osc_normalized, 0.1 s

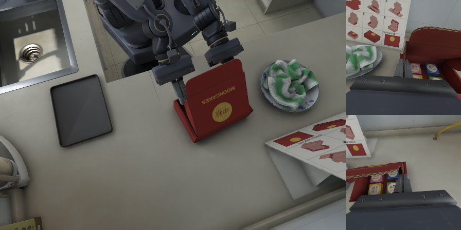R 461 -250 129, 75 -17 -64, -23 -97 -2, 2. L 506 -63 109, 93 -18 -32, -18 -98 3, 2. Base. Camera 659 -453 748, -27 22 -94, 63 78 0

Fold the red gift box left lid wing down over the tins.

[-0.002, 0.004, -0.004, 0.000, -0.016, 0.004, 1.00, -0.001, 0.003, -0.006, -0.001, -0.013, -0.007, 1.00, 0.000, 0.000, 0.000]
